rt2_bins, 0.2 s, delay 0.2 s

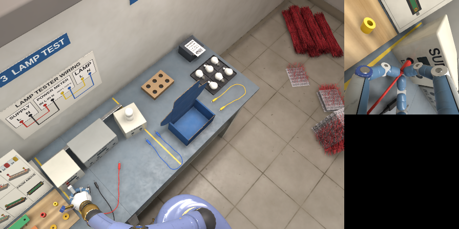R 515 417 38, 79 18 -59, 48 -79 40, 9, tips 0 -12 133, 11 7 133, -11 6 133. Base. Camera 92 230 1437, 33 -29 -90, -54 -84 7

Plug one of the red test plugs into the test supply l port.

0 130 129 129 128 128 128 255 128 136 123 119 122 122 134 124 121 128 128 128
